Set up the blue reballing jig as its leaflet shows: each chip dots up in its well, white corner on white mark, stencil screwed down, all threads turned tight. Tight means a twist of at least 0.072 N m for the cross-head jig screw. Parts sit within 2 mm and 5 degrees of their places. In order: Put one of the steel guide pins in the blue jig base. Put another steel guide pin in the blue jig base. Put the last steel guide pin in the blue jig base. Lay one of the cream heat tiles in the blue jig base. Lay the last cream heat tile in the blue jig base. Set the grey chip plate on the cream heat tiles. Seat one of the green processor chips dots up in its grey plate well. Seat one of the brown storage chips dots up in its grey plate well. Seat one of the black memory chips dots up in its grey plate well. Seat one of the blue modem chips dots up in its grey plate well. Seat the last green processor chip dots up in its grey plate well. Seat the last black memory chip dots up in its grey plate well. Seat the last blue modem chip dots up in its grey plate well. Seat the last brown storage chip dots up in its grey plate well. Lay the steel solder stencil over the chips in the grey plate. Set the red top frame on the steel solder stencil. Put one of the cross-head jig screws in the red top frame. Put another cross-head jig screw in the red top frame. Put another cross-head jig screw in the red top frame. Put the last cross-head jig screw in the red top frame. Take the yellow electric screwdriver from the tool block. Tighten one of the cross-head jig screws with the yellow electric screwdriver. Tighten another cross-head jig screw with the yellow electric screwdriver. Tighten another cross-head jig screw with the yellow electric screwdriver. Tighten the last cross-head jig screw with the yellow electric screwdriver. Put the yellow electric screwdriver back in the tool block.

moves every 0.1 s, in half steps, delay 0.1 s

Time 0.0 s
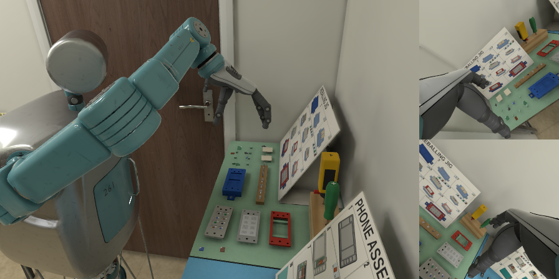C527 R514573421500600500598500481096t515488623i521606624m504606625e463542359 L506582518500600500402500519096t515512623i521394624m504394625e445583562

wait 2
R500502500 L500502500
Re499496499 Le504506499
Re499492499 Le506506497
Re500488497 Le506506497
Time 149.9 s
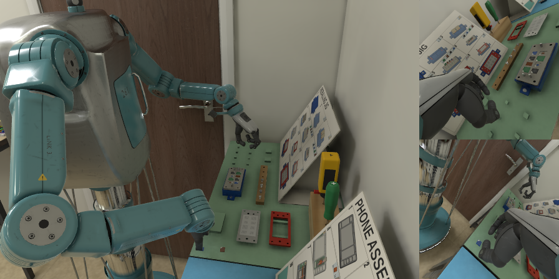C527 R486649402500600501516498599007t518531607i518563608m506543574e431577338 L529639509501600500421500562008t518469606i518436608m506457574e446586557

hold
hold
R500516497500498500500
R500534497
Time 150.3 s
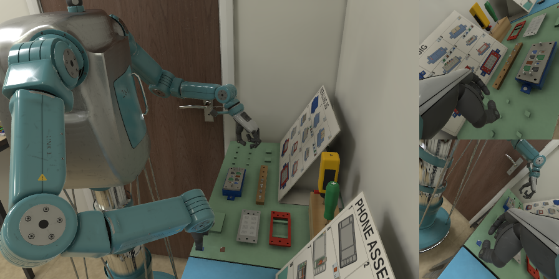C527 R486650402500600501516498599007t518531607i518563608m506543574e431577338 L529639509501600500422500562008t518469606i518436608m506457574e447585557

R500538497
R500534497
R499520499
hold
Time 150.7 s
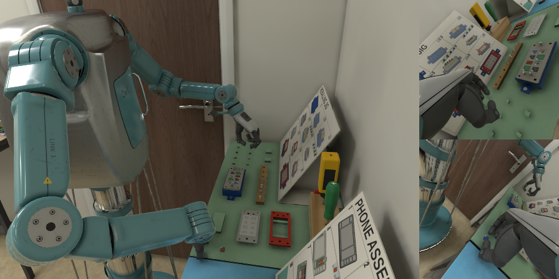C527 R486657402500600502515498599007t518531607i518563608m506543574e431580341 L529639509501600500421500562008t518469606i518436608m506457574e447585557

hold
Rt500503500i500497500
Rt500505500i500495500
hold
Ri501495500
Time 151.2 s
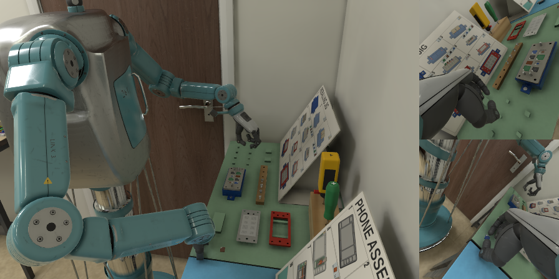C527 R486657402500600502515498599004t518533607i518561608m506543574e431580341 L529639509501600500421500562008t518469606i518436608m506457574e447585557

Ri501495500
Rt500497499i500499499
R500502500t500500498i500498498m500500499
Rt500502498m500500497
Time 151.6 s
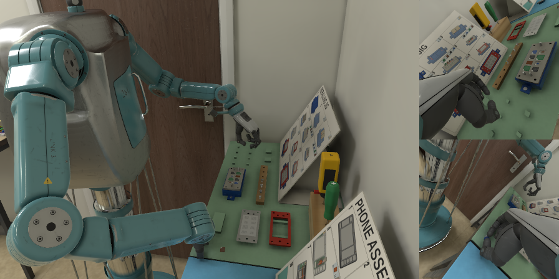C527 R486657402500600502515498599001t518534607i519557608m506543574e431580341 L529639509501600500421500562008t518469606i518436608m506457574e447585557

R501498501t500503499i500497499
R500486500m500500497
R500474500i501496499m500500497
R500464500t501504498m500500497
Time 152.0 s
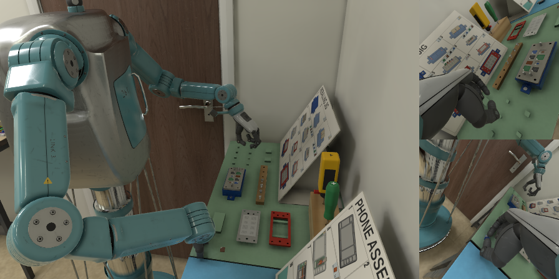C527 R486656402500600502515498599001t518534606i518557608m506543571e431580341 L529639509501600500421500562008t518469606i518436608m506457574e447585557

R500462500m500500497
R500476500
R500492500m500500497
hold
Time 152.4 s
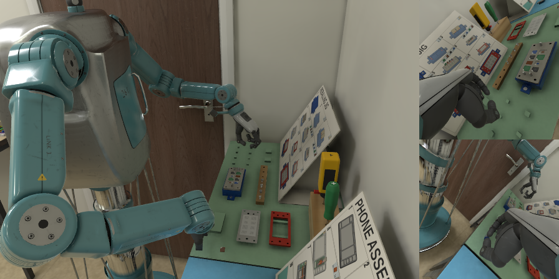C527 R486650402500600501515499599001t518534606i519557608m506544567e431576338 L529639509501600500421500562008t518469606i518436608m506457574e447585557

hold
Re507494496
Re520480489
Re527470484
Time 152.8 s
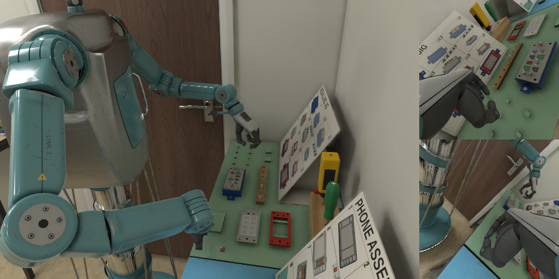C527 R486650402500600502515498599001t518534606i519557608m506544565e432576338 L529639509501600500421500562008t518469606i518436608m506457574e447585557

Re530470484
Re527472487
Re527472490
Re528472491 L500498500
